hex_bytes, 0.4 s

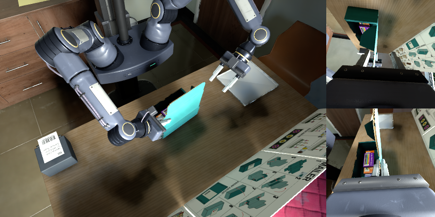R 30 685 379, 65 55 52, 63 0 -78, 3. L 239 625 516, -57 68 -46, 63 0 -77, 62. Base. Camera 847, 2 85 53, 100 -2 0

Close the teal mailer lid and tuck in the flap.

7F278A7FD74380A6EEFF34458E89B6857B037F76F4800800800
